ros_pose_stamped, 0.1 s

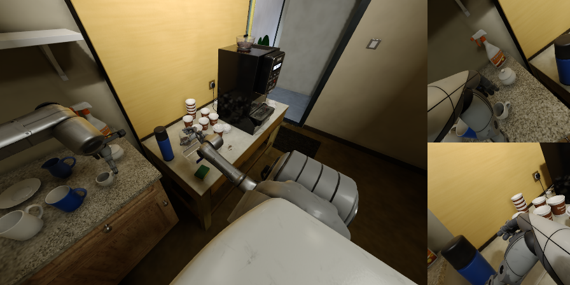R 675 -429 218, 72 56 -41, 63 -78 4, 90, tips 10 -2 134, 25 104 135, 6 104 135, -11 105 131. L 658 -62 339, 0 0 -100, -100 0 0, 104, tips 9 10 133, 25 -112 135, 6 -113 135, -11 -113 131. Camera 110 -64 792, 47 -54 -69, -75 -66 0
right_pose: {position: {x: 0.6747, y: -0.4295, z: 0.2176}, orientation: {x: -0.788, y: -0.288, z: -0.518, w: 0.166}}
right_gripper: {position: 0.0899}
right_thumb: {thumb_x: 0.0099, thumb_y: -0.0022, thumb_z: 0.1341}
right_index: {index_x: 0.0248, index_y: 0.1038, index_z: 0.1353}
right_middle: {middle_x: 0.0064, middle_y: 0.1040, middle_z: 0.1353}
right_ring: {ring_x: -0.0113, ring_y: 0.1048, ring_z: 0.1313}
left_pose: {position: {x: 0.6579, y: -0.0621, z: 0.3394}, orientation: {x: -0.707, y: 0.707, z: 0.001, w: 0.000}}
left_gripper: {position: 0.1037}
left_thumb: {thumb_x: 0.0088, thumb_y: 0.0099, thumb_z: 0.1331}
left_index: {index_x: 0.0249, index_y: -0.1125, index_z: 0.1348}
left_middle: {middle_x: 0.0065, middle_y: -0.1126, middle_z: 0.1353}
left_ring: {ring_x: -0.0114, ring_y: -0.1133, ring_z: 0.1313}

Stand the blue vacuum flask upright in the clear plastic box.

right_pose: {position: {x: 0.7110, y: -0.4154, z: 0.2000}, orientation: {x: -0.784, y: -0.250, z: -0.542, w: 0.170}}
right_gripper: {position: 0.0897}
right_thumb: {thumb_x: 0.0101, thumb_y: -0.0024, thumb_z: 0.1341}
right_middle: {middle_x: 0.0064, middle_y: 0.1036, middle_z: 0.1353}
right_ring: {ring_x: -0.0114, ring_y: 0.1046, ring_z: 0.1313}
left_pose: {position: {x: 0.6582, y: -0.0622, z: 0.3391}, orientation: {x: -0.707, y: 0.707, z: 0.001, w: 0.000}}
